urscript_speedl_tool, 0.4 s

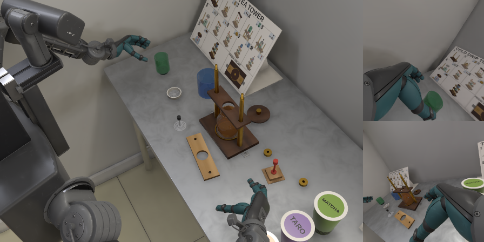R 67 1007 534, -50 57 65, 79 0 62, 96, tips 15 -12 123, 21 106 124, 4 106 125, -13 107 122. L -232 1090 1237, 85 53 -3, -3 -1 -100, 83, tips 15 2 124, 21 -96 125, 4 -96 125, -12 -97 121. Base. Camera 2010, -6 78 62, 100 8 0

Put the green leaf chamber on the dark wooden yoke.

speedl(in_tool([0.000, 0.000, 0.000, 0.00, 0.00, 0.00]), a=5) # right
rq_move(0) # right
set_thumb([0.000, 0.000, 0.000]) # right
set_index([0.000, 0.000, 0.000]) # right
set_middle([0.000, 0.000, 0.000]) # right
set_ring([0.000, 0.000, 0.000]) # right
speedl(in_tool([-0.021, 0.002, 0.109, 0.00, 0.00, 0.00]), a=5) # left
rq_move(34) # left
set_thumb([0.000, 0.000, 0.000]) # left
set_index([0.000, 0.000, 0.000]) # left
set_middle([0.000, 0.000, 0.000]) # left
set_ring([0.000, 0.000, 0.000]) # left
set_base([0.000, 0.000, 0.000])
